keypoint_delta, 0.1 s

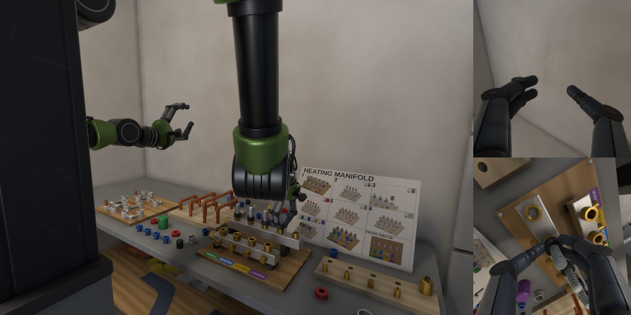R 156 364 797, -17 98 -10, -83 -20 -53, 18, tips 0 -18 144, 12 17 145, -12 17 146. L -167 2 837, 51 -47 73, 27 89 38, 44, tips 0 31 145, 12 -30 147, -12 -30 147. Base. Camera 481, 0 17 99, 100 0 0

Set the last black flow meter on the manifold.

R503499482487497508505504553t500528485i500477490m500477489 L500500499501504502498496499t500500500i500500500m500500500 B500500500
